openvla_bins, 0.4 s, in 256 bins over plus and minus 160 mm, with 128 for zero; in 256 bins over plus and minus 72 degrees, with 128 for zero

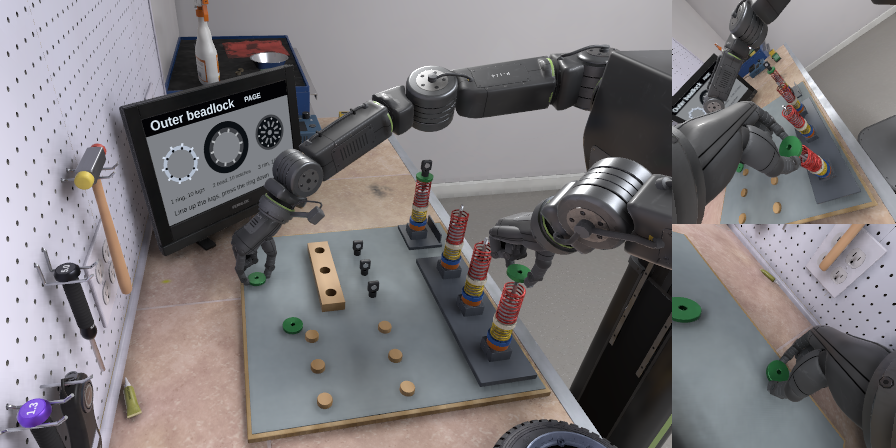R -144 94 873, -1 87 49, -85 25 -46, 16, tips 12 19 104, 13 57 105, 5 37 53, -8 35 47, -18 35 43. L 246 62 654, 4 79 61, 36 56 -75, 16, tips 13 -19 104, 13 -57 105, 5 -38 53, -9 -36 47, -18 -35 43. Base. Camera 601, 3 -82 -57

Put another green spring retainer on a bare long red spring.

128 128 128 128 128 128 2 128 128 128 128 128 128 128 128 128 128 128 128 128 128 128 128 135 132 128 128 128 2 128 128 128 128 128 128 128 128 128 128 128 128 128 128 128 128 128 128
